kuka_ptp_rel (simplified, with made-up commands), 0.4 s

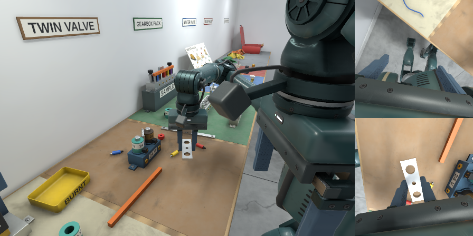R joints 118 55 -97 121 -68 96 -25, 360 -208 92, -1 0 -100, 100 1 -1, 30. L joints 152 40 -98 113 -34 101 -105, 256 133 258, 0 0 -100, 0 -100 0, 110. Torso joints 251. Base. Camera 377 313 453, 2 -89 -45, -100 -3 0

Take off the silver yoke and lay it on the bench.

R: PTP_REL {A1 -7.32, A2 1.33, A3 -3.16, A4 4.09, A5 -8.74, A6 -6.00, A7 -2.41}
R: GRIP(21.8)
